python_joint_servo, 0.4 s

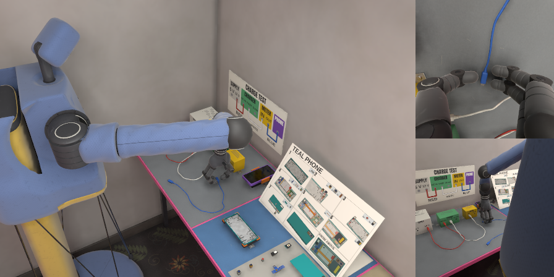R joints 93 21 -121 99 -61 2 -14, 713 -61 11, -5 0 -100, -100 0 5, 24, tips 0 -24 158, 15 22 160, -15 23 160. Torso joints 749. Camera 68 -1416 1447, 31 72 -62, 92 -40 0
arm.servo_j([1.631, 0.368, -2.117, 1.724, -1.059, 0.026, -0.236])
arm.gripper.move(0.024)
arm.move_thumb(0.000, -0.024, 0.158)
arm.move_index(0.015, 0.022, 0.160)
arm.move_middle(-0.015, 0.023, 0.160)
torso.move(0.749)

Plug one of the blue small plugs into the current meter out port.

arm.servo_j([1.621, 0.366, -2.121, 1.718, -1.053, 0.015, -0.243])
arm.move_index(0.015, 0.023, 0.160)
